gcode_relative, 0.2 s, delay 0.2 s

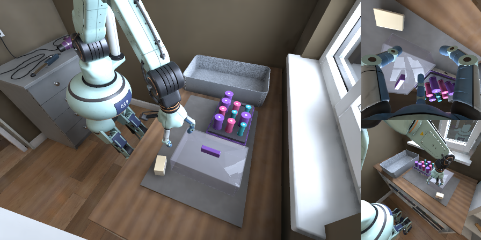R 446 -192 142, 2 13 -99, 4 99 13, 87, tips 0 -52 147, 45 26 147, -45 25 147. Base. Camera 613 -547 638, -26 62 -74, 93 37 -1

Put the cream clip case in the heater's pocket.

G91 G1 X-5.9 Y-13.1 Z-1.5 A-0.8 B3.8 C7.4 S87.2
